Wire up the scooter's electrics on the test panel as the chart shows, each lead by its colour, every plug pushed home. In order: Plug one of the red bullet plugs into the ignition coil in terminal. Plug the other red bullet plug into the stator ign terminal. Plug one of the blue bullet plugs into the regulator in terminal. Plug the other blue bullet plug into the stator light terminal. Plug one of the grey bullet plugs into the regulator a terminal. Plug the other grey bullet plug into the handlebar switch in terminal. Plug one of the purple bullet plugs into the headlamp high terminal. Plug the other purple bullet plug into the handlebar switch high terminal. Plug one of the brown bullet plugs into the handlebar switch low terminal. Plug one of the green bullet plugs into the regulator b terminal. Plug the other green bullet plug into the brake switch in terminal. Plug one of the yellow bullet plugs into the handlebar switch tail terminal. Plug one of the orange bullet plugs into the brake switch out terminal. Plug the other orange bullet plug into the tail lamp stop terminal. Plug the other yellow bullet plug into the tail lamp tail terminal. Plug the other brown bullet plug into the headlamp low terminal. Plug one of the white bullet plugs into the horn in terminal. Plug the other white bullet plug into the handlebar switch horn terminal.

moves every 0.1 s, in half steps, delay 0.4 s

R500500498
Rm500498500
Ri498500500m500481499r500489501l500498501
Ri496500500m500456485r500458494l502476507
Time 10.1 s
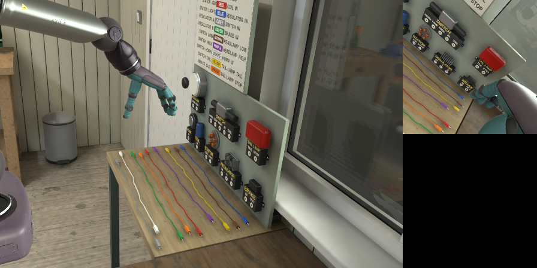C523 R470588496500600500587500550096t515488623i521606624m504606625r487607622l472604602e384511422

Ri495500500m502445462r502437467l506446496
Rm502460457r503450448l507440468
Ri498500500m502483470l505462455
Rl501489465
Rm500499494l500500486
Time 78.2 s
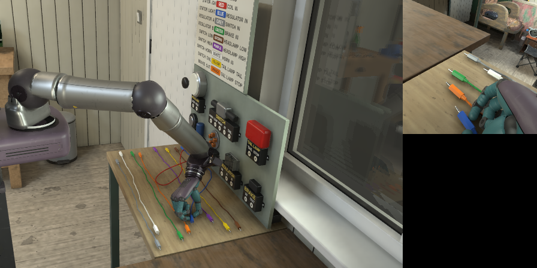C523 R504684512526590464425495434005t518531606i518560608m506543573r490540566l479539559e468581502

Rt499504500i500497498m500500499r500501498l500501499
Rm500500497r500500497l501500497
R498496500t500505499i501496498r500500497l501500497
R496490500t500504499i501495498m500500497r500500497l501500497
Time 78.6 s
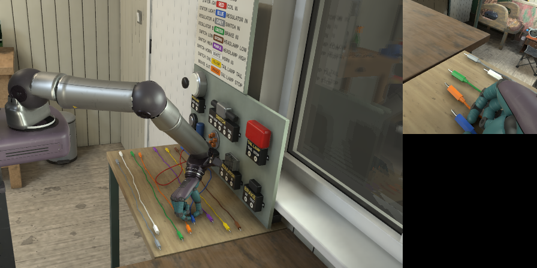C523 R504684511526590464425495434006t518528605i519556609m506543573r490540566l479539559e468581502

R496480498t500504499m500500497r500500497l501500497
R496470498t500502500m500500497r500500497
R496462498t499500500i500497499m500500497r500501498l500501498
R494456497t500500499m500501498l499501500
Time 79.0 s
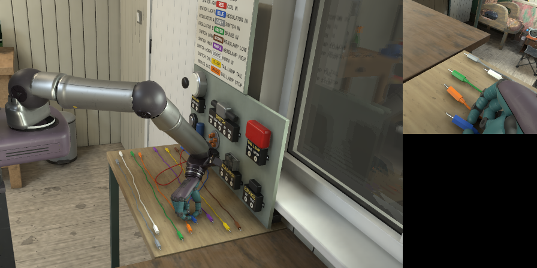C523 R504684512526590464425495434001t518533606i519555607m506543571r490540563l479539557e468581502

R492462497m500501500e495478486
R494474497
hold
hold
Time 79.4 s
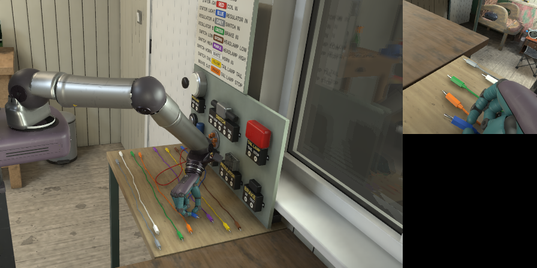C523 R504679511526590464426495433000t518533606i519554608m506543567r491540560l479540554e468578501

R498498500
hold
R498496502500498500500t500502499i501497498m500500501r499500501
R500484518500484500500t500503498i501495497m500500499r499501499l500501499
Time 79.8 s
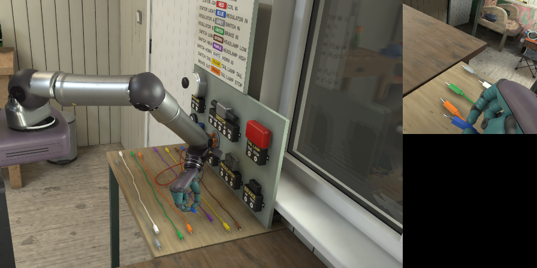C523 R503675511526590464426495433001t518533606i519554608m506544567r490541560l478540554e467575499

R502472538500470500500m500500497r500501498l500501498
R504462554502458500500t500504498i501494497
R505458562502452500500m500501497r500501498l500501498
R507458562502450500500r500501498
R507458564500450500500
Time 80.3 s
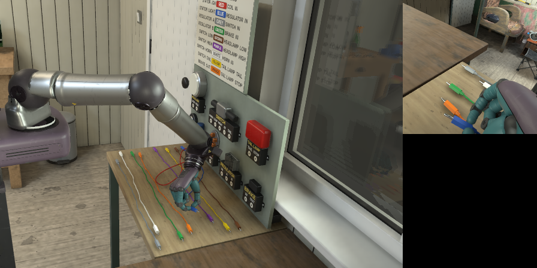C523 R503674512527590465428495431000t518534606i519554608m506544567r490542559l478541554e467574499

R507464566500450500500
R507470568500450500500
R505482570502450500500
R504492572502450498500e501490526
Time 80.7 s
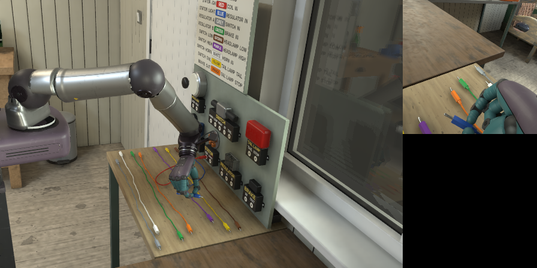C523 R504668523535590475449495414001t518534606i519554609m506545563r490543557l478542552e466567503

R504504572502450498500
R503514570502450500500
R503522568502452500500
R503528568502450500500
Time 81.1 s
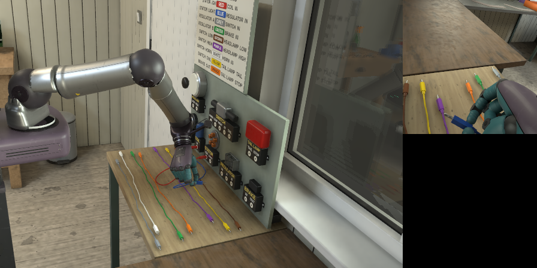C523 R506663534541590486476496403001t518534606i519554609m506545563r490543556l478542551e466561508

R509530565502450500500
R516532561502450500500t500504498i501493496l501500499
R533528549502450500500t500503498
R546526537502454498500t500505497i502492495
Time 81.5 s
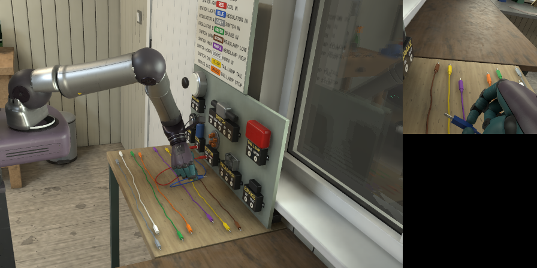C523 R507666547543590499504497400001t518534606i519554609m506545563r490543556l478542551e466561512

R551518527502466498500t500506497i502491495
R544512519502480500500t500507496i502490494
R527506511t500508496i501489493
R513502505t500505497i500492495m500500499r499501499
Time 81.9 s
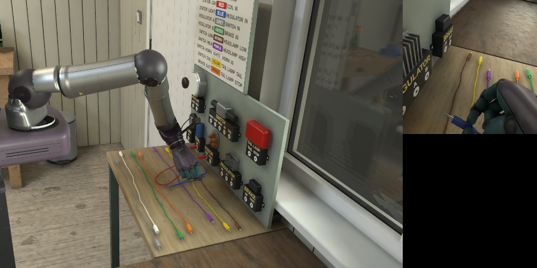C523 R510671557542590512532497405001t518534606i519554609m506545563r490543556l478542551e467563517

Rt500503498i500493496
R500498498500500498500
hold
hold
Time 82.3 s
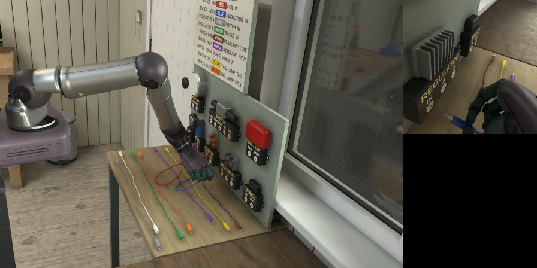C523 R517674561540590517543498410000t518534607i521554609m506545563r490543556l478542551e468565517

R498498500500500500500
hold
hold
hold
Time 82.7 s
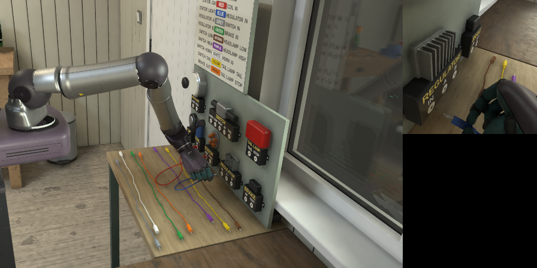C523 R518674561541590517543498410000t518534607i519554609m506545562r490543556l478542550e468565517

hold
hold
hold
hold
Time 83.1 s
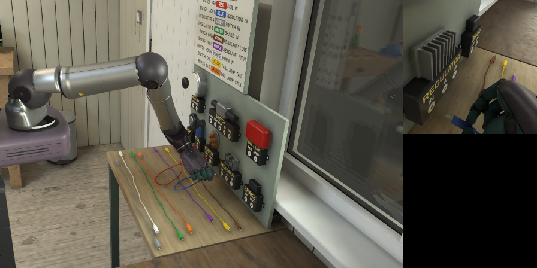C523 R518673561540590517543498410000t518534607i519554609m506545562r490543556l478542550e468565518

hold
R506498501502502500500
R514500503502504502500
R519500504e504514500
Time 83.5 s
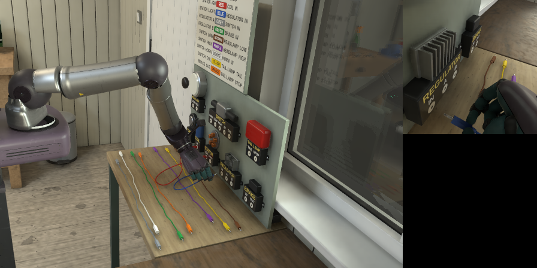C523 R518673561540590517543498410000t518534607i519554609m506545562r490543556l478542550e468565518

R519500506
R515498504
R515498504
R511498505
R508498503
